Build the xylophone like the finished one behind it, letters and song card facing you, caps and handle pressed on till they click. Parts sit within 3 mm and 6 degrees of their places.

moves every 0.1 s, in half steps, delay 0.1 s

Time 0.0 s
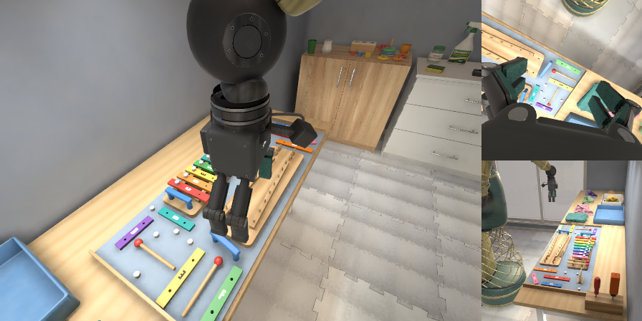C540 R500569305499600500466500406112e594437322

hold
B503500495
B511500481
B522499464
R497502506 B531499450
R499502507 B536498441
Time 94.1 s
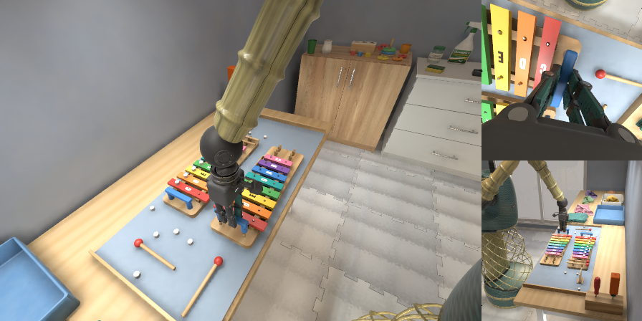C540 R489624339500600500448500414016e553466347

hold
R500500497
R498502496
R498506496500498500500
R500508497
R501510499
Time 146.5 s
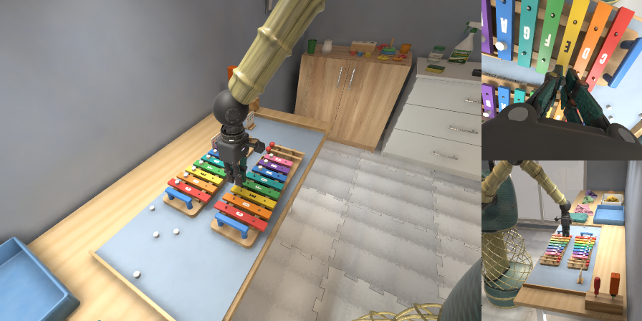C540 R494619373500600500449500414008e572470379

R552522562
R534528540
R516524521
R504512507
R501504501
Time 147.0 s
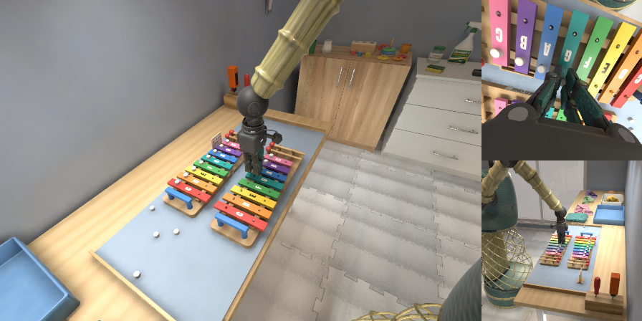C540 R506624387500600500449500414008e580472387

hold
hold
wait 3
R500500497
R500502497
R501504496
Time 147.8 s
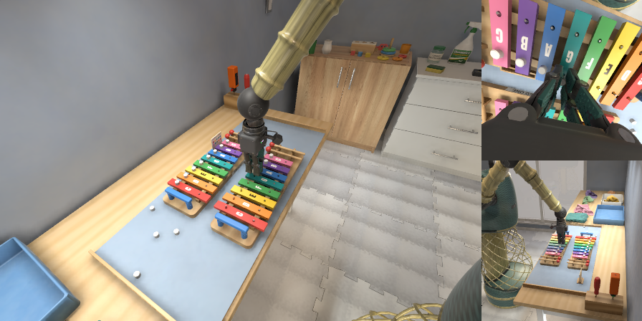C540 R507625387500600500449500414008e580472387

R500508497
R500510500
R500510500
R500510500
R500510500
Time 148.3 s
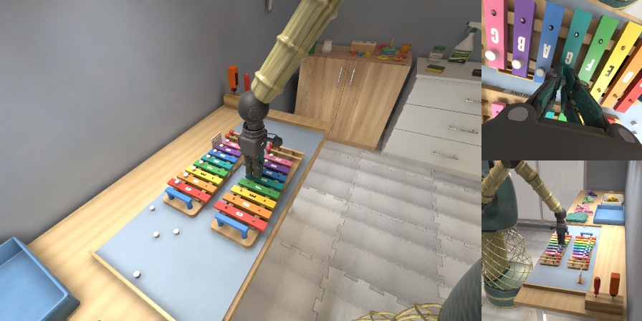C540 R507627387500600500449500414008e578473387

R499510499
R499510499
R501510499
R501514499
R500518500
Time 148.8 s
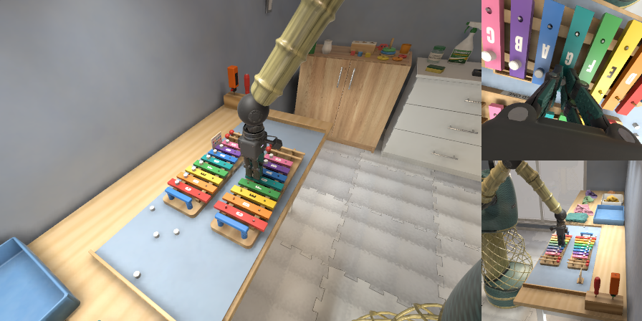C540 R507629387500600500449500414008e577474387

R500524500
R500524500
hold
R500524500
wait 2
R500512500e500508508
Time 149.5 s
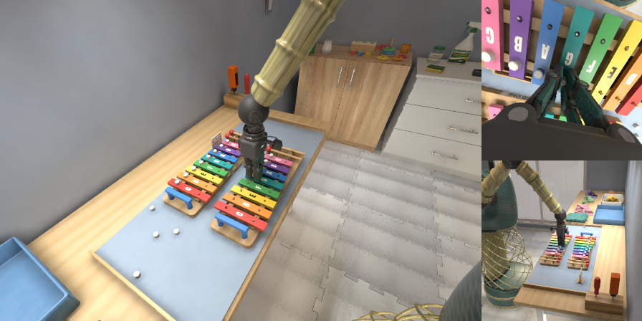C540 R507629387500600500449500414008e576474387

R500504500e506502508
R500502500e503500503
R500502500500500500515
hold
hold
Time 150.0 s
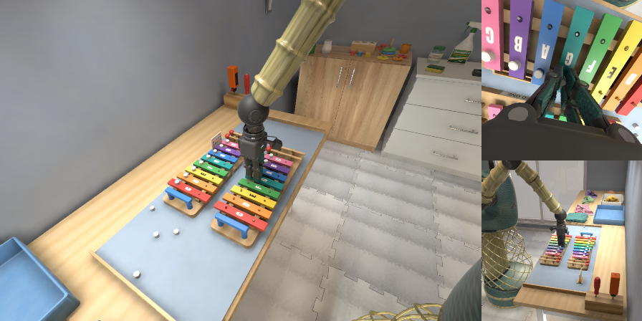C540 R507629387500600500449500414010e577475388

hold
R501496499
R499486499
R496474496
R483460486
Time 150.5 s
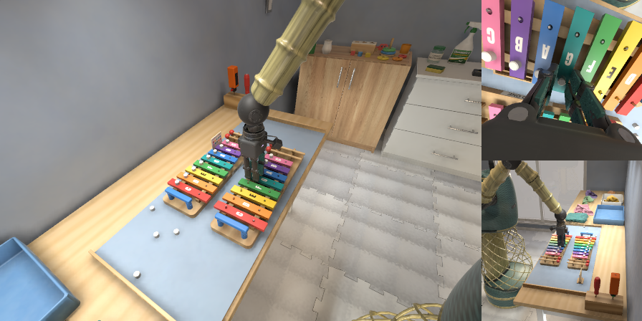C540 R507628387500600500449500414023e578474388

R466454472500500500505
R442468454
R423490439e448508465
R411500431e435518461
R411502428e433520457
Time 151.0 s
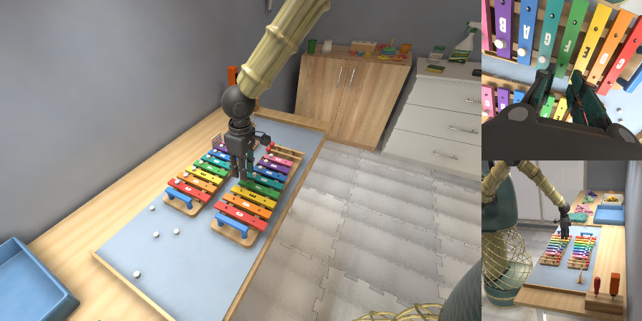C540 R495620377500600500449500414028e573471381

R410500427e435522456
R411500428e438526456
R408500428e439528454
R411502428e440530453
R411502428e442532451
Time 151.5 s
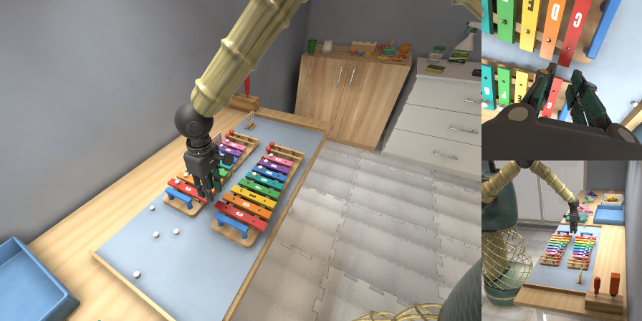C540 R470620358501600500449500414028e555478369

R414510431e440538453
R427532443e442548460
R443554455e448556468
R468554473e463546482
R487538491e480528492
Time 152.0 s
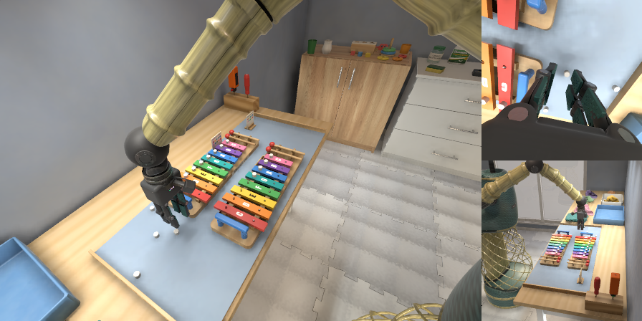C540 R449626341501600500449500414028e539491357

R497516500e494510500
R503506500
hold
hold
hold
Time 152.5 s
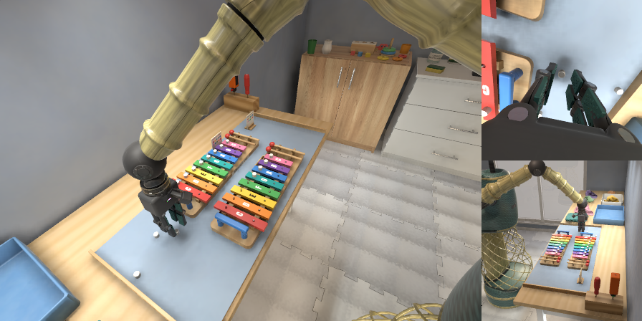C540 R447632340500600500449500414028e536494356

R500512500
R500524500
R500532500
R500530500
R501522501
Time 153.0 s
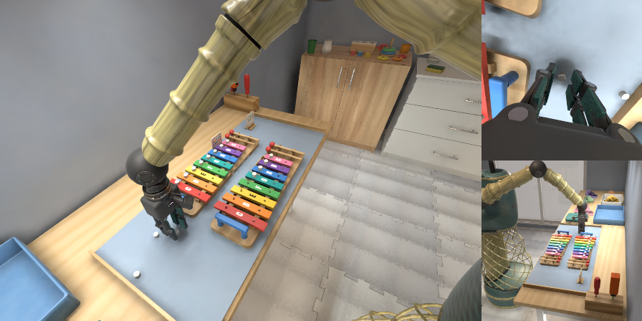C540 R447637340500600500449500414028e534497355

R501512501501500501500
hold
R500500500
hold
R500500500500500500471
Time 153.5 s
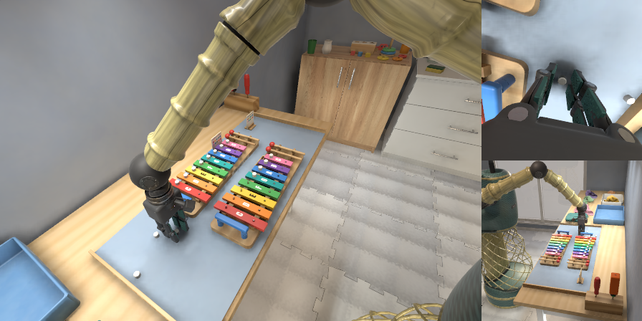C540 R447639340500600500449500414028e533499355

hold
hold
hold
hold
hold
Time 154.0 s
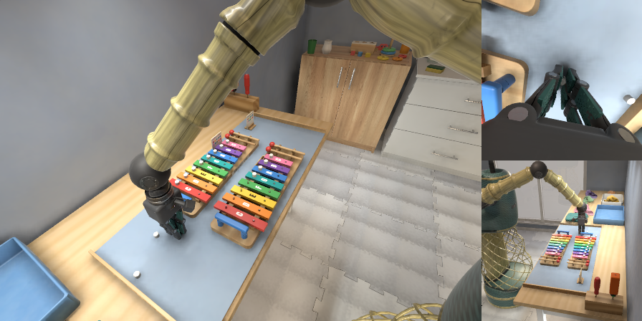C540 R447639340500600500449500414008e533499355

R500488500
R501470501
R512440508e529460513
R528418517
R551420536
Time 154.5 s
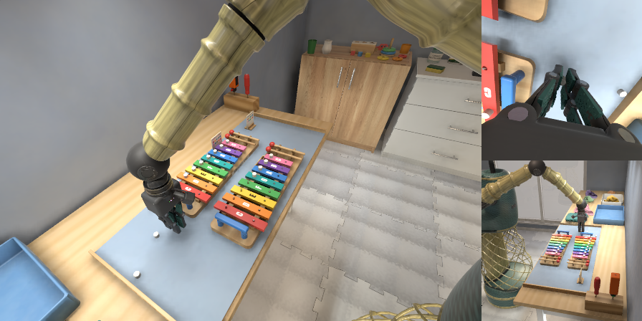C540 R449630341499600501449500414008e536494356

R574440552
R587468565e568450553
R595490572
R599500573
R599500570
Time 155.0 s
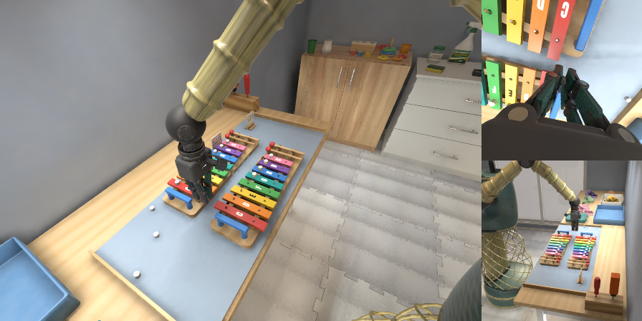C540 R471620357499600500449500414008e554478366

R597498569e568474550
R596502570
R587512565
R574520552
R546524532
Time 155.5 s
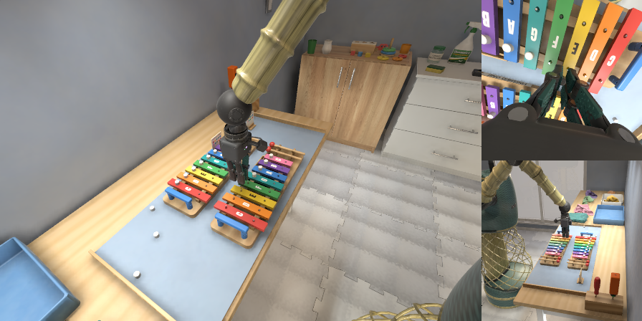C540 R496621376499600500449500414008e571471379

R522524518
R507516507
hold
hold
hold
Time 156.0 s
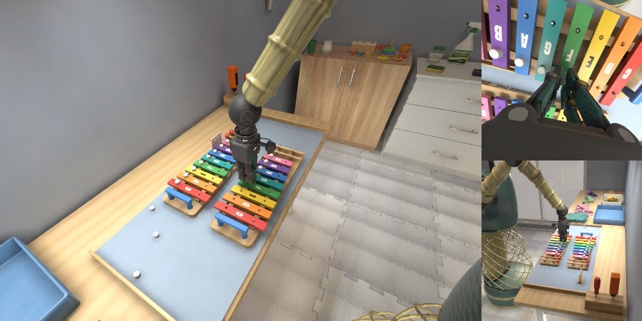C540 R501625379500600501449500414008e573472382

hold
hold
hold
R501500499
R503502497
R501506496
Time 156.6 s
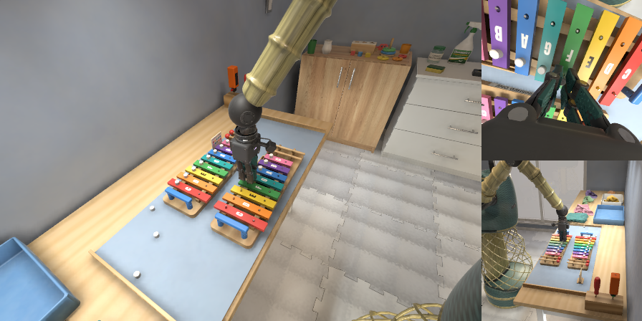C540 R501625379500600501449500414008e573472381

R500508497
R500510500
R500510500
R500510500e499510510
R499510499e499510510
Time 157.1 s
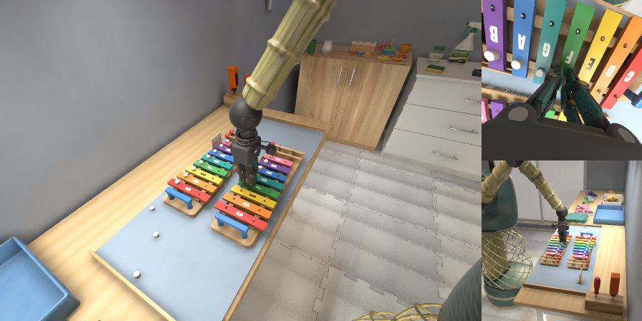C540 R501628379500600501449500414008e572473381

R500510500e496508504
R500510500e494506500
R500514500e492508500
R500518500e490510502
R500522500e487512502
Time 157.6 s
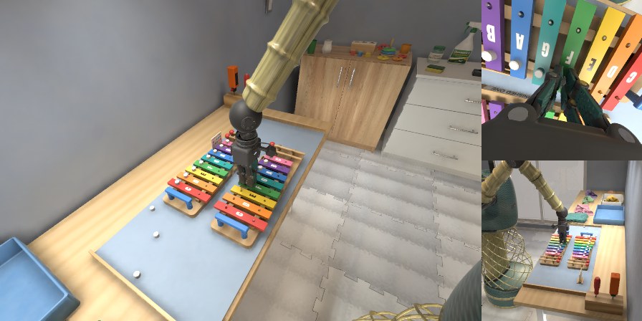C540 R501629379500600501449501414008e571474382

R500526500e486514501
R500528500e486516501
Re487516502
hold
hold
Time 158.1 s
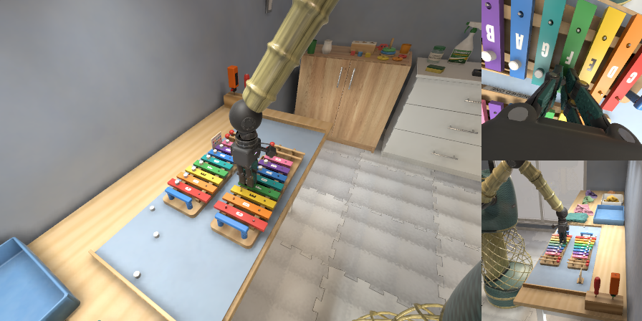C540 R501629379500600501449501414008e571474382

R500516500
R500504500
R500502500
R500502500500500500515
hold
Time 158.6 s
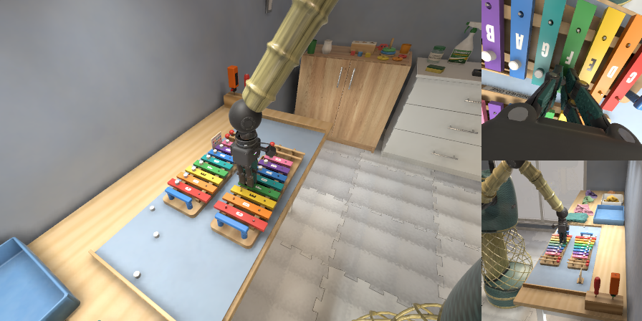C540 R501629379500600501449500414008e572474382

hold
hold
R501496499
R499486499
R496474496
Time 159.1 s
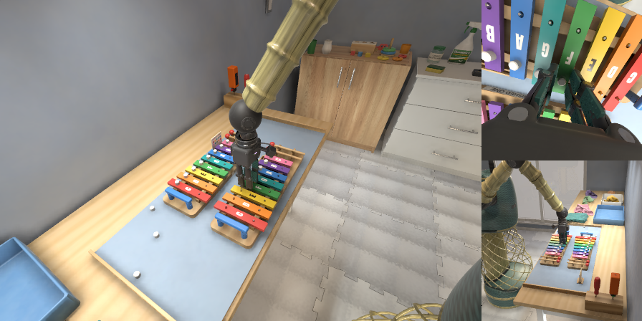C540 R501629379500600501449500414023e571474382

R481462488
R464458477500500500505
R435470461
R415490451
R404500441e437530468
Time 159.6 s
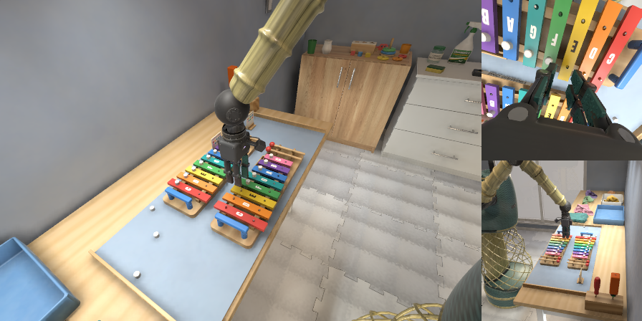C540 R490620372500600500449500414028e570471378

R400500440
R402500441
R400502440
R399502439e439542460
R400502440
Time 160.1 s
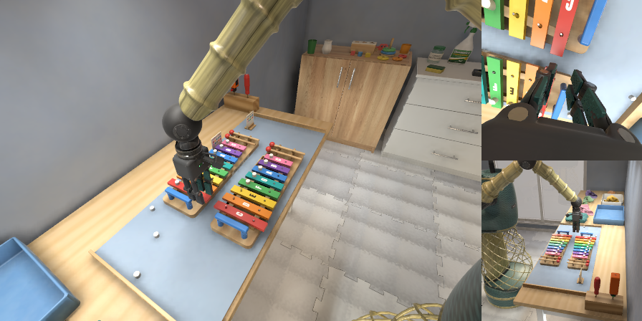C540 R464620356501600500449501414028e553480367

R402502441
R402508441
R412532445e439566460
R426554456
R454552473
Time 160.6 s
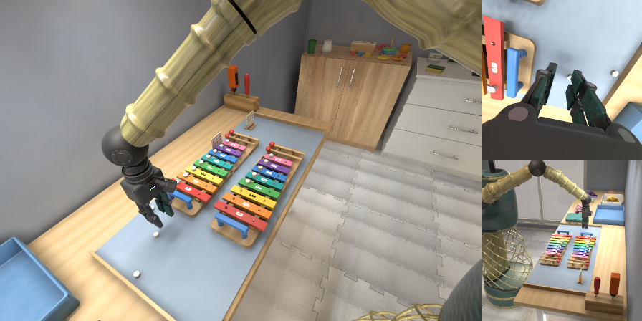C540 R438625340501600500449501414028e536495355

R477536487
R493516496
hold
hold
R500500500
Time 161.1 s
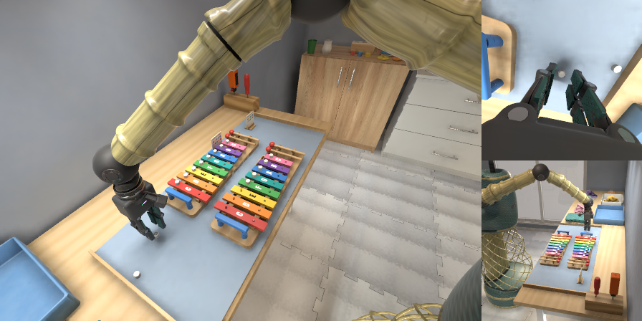C540 R433631338500600500449500414028e529504352

hold
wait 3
R501512501
R501524501
R500532500
R500530500
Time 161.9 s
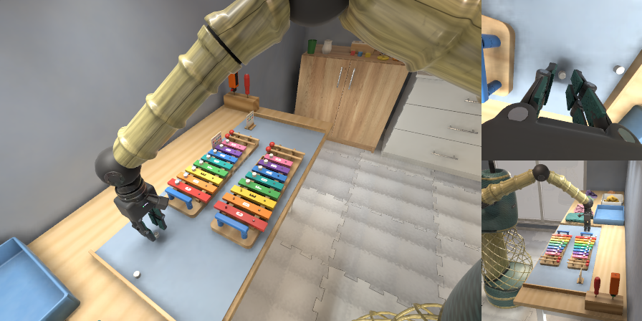C540 R433634338500600500449500414028e529505352

R501522499
R500512500
hold
hold
R501500499500500500471
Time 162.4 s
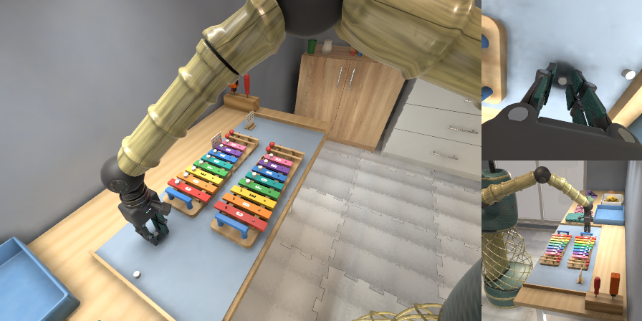C540 R433639338500600500449500414028e527508351

hold
hold
hold
hold
hold
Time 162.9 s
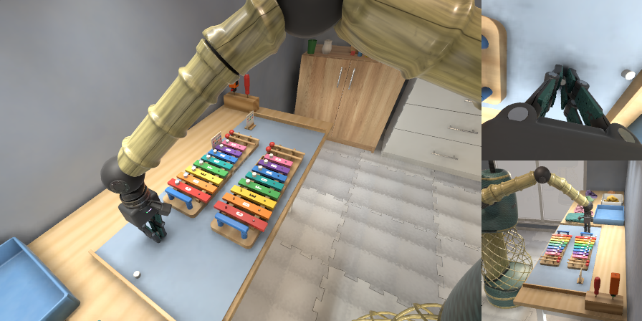C540 R433639338500600500449500414009e527508351

R501486501
R509470505
R529440516e532448521
R553418528
R578420542
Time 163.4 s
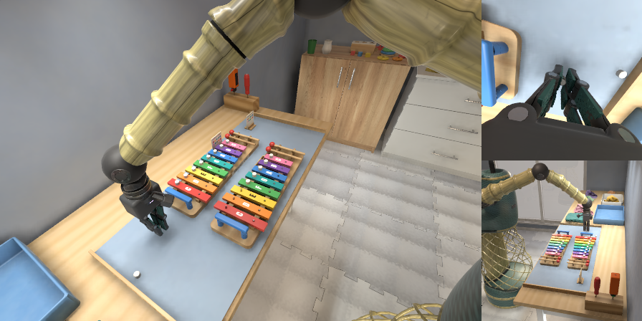C540 R437630340499600501449500414009e531502353

R597440549
R604470553e570436551
R604490556
R605500557
R607498556
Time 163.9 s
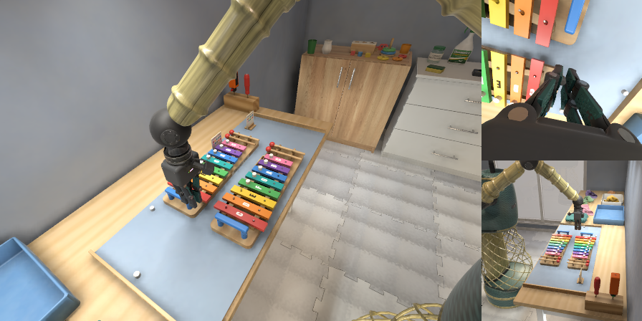C540 R463620354499600500449500414009e549481364

R607498553e568464544
R604502553e565470544
R594512549e554478536
R576520541e538488527
R552526526500500497500e518500516
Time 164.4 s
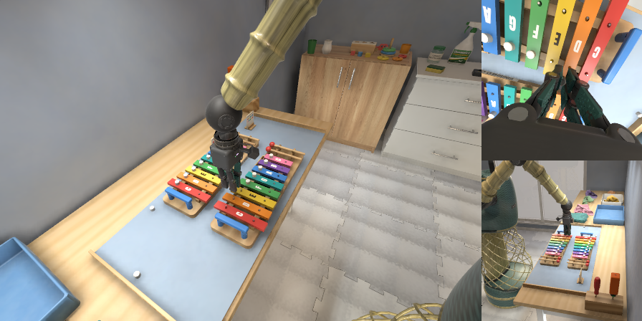C540 R490621368499600500449500414009e566472375

R526522513
R509514505
hold
hold
hold
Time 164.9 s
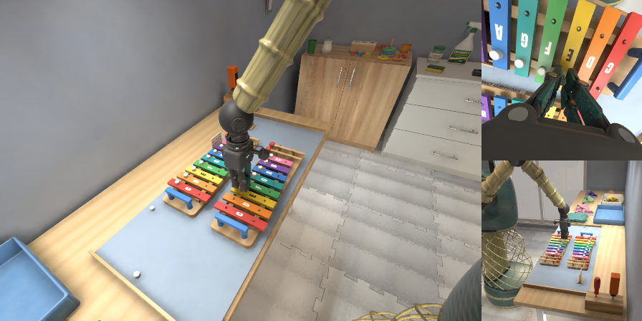C540 R496625371500600500449500414009e568472378

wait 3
R499500499
R499502499
R500506497
R500508497
R500510500
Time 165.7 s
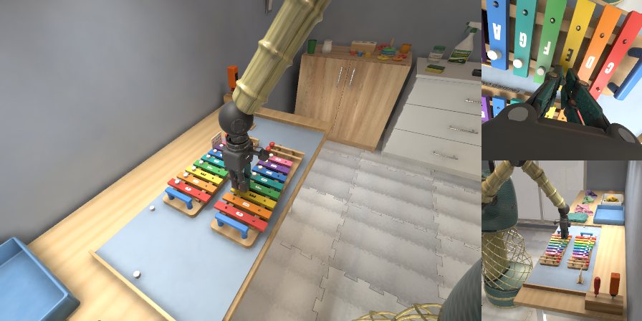C540 R495626370500600500449500414009e568473377

R500510500
R500510500
R500510500
R500510500
R500510500
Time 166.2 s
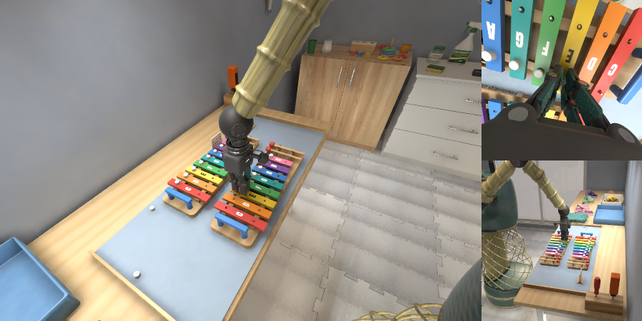C540 R495629370500600500449500414009e566474377

R500516500
R500520500
R500524500
R500528500
R500530500
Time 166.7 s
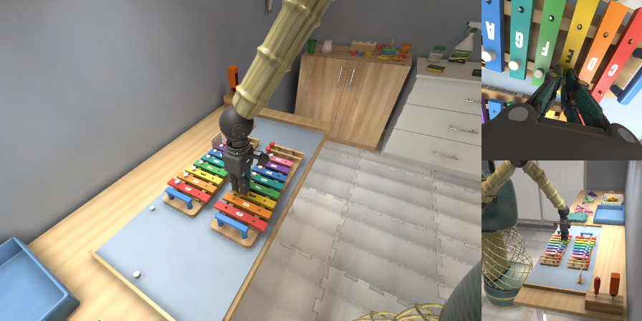C540 R495629370500600500449500414008e565475377

hold
hold
R499502501
hold
hold
hold
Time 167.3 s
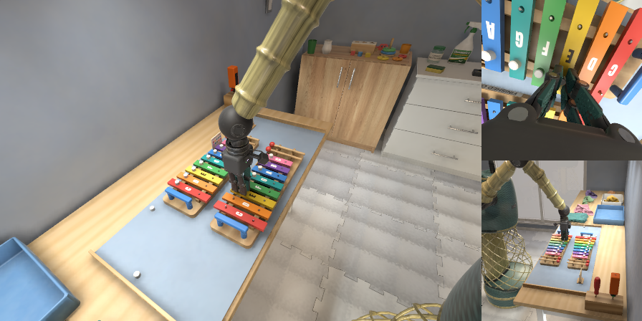C540 R495629370500600500449500414008e566474377

hold
hold
R500500500
hold
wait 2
R500500500500500500515
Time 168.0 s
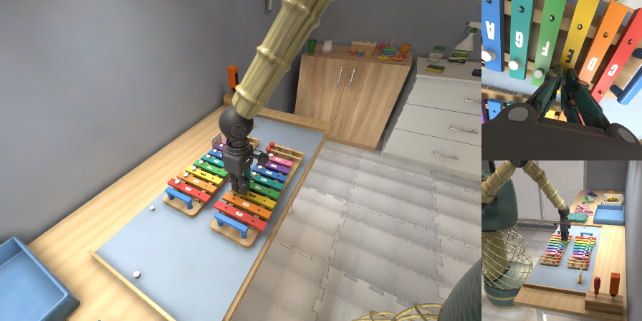C540 R495629370500600500449500414008e566474377

hold
hold
hold
R500496500
R499486499
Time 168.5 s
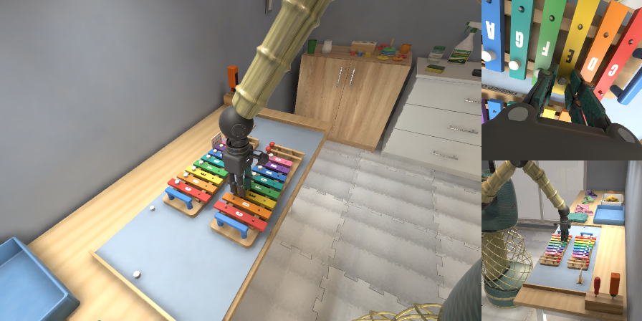C540 R495629371500600500449500414024e566474377

R491472497
R474460495
R449462493500500500505
R418480489
R395496487e450544492
